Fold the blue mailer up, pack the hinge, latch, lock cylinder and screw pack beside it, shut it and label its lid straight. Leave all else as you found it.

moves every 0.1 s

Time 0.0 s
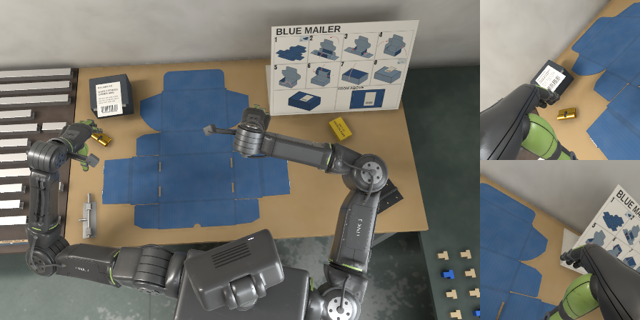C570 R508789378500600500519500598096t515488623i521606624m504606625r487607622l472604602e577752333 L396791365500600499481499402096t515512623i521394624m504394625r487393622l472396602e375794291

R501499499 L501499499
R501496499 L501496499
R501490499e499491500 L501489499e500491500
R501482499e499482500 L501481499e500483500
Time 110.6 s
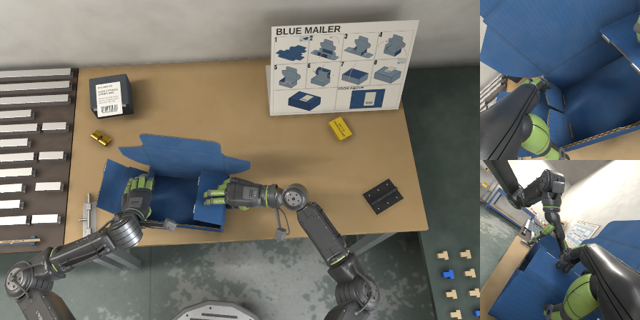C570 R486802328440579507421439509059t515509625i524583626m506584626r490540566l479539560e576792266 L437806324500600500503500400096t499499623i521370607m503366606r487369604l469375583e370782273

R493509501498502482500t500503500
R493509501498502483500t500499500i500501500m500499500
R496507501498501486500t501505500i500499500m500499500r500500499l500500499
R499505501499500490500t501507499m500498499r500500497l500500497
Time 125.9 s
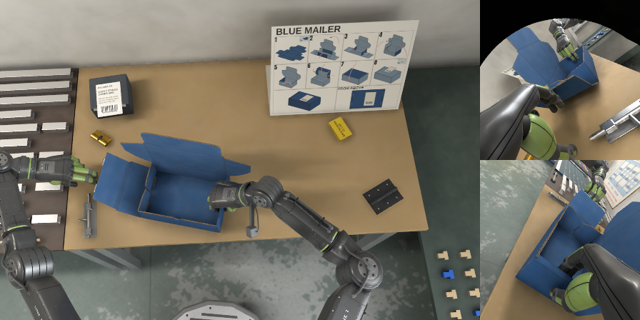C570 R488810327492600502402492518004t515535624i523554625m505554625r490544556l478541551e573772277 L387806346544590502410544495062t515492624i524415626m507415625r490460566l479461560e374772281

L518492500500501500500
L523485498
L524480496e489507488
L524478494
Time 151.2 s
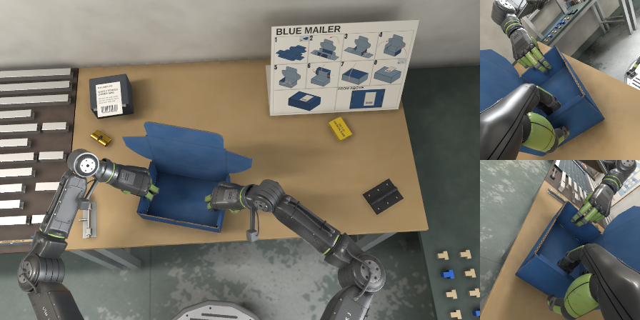C570 R490810327494600506402493520033t515523624i523570625m507571625r490539565l479539560e574772276 L432810336513599499403513518003t515463623i523444624m505444623r489456555l478458550e377782279

L502522501
L502523501
hold
hold
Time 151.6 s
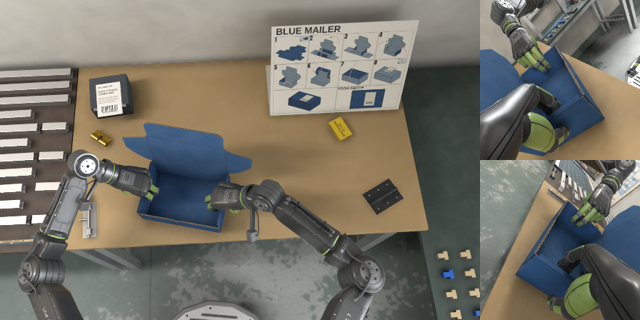C570 R490810327494600506402493520033t515523624i523570625m507571625r490539565l479539560e574773276 L432810336514599500403513519003t515463623i523444623m505444623r489456555l478458550e377783279

L501522501497500502500t503475489i498509496m500508496
L501522501497500503500t501491497i499503499m500503499
Lt500501500i500499500m500499500
Lt500503500i500497500m500497500
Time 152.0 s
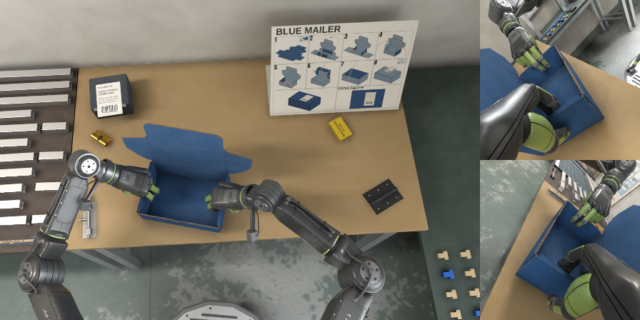C570 R490810327494600506402493520033t515523624i523570625m507571625r490540565l479539560e574773276 L433811336512599501403512519006t516465623i523444624m505443623r489456555l478458550e377783279

Lt500504500i501495500m500495500r500500501
Lt500510500i501490501m500490501r501503504l501502503
Rr500502509 Lt499510501i500491502m501491502r500501508l501502505
Lr500502513l501501504
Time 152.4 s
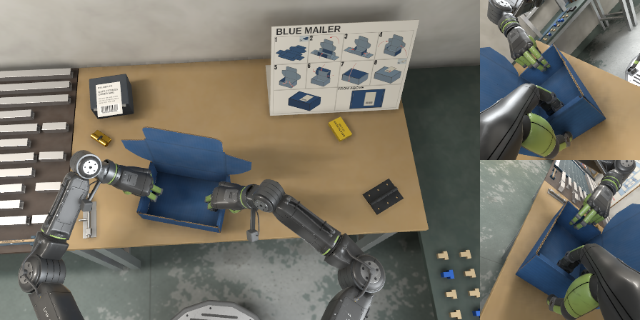C570 R490810327494600506402493520033t515523624i523570625m507571625r490540566l479539560e574773276 L433811336513599502403512519025t515475624i524434625m505434624r490458554l478460553e377783279

Lt500502500i500497500m501497501r500501515l501501506
Lt500499500i500498500r500501514
Lr500500513
Lr500499513
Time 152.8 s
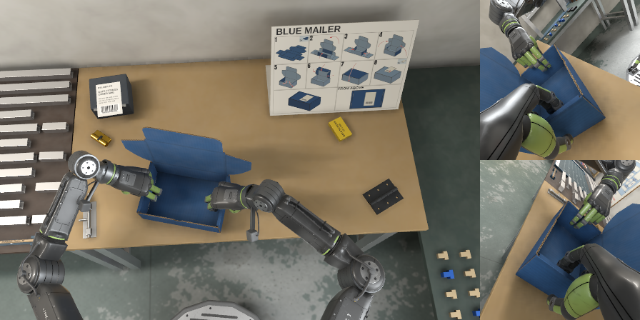C570 R490810327494600506402493520033t515523624i523570625m507571625r490540565l479539560e574773276 L433811336513599502403513519030t515476624i524431625m506431625r490461561l479461559e376783278

Lr499499513
Lr499498513l500500501
R501521498 L501519500r499497513
R501507498494499500500 L501507500r499496513
